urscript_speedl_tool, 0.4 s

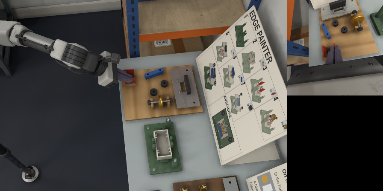R -61 967 617, 69 72 9, 13 0 -99, 3. Base. Camera 1017, -1 87 49, 100 1 0

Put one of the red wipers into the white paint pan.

speedl(in_tool([0.097, 0.037, -0.085, 0.00, 0.00, 0.00]), a=5)
rq_move(254)
set_base([0.000, 0.000, 0.000])
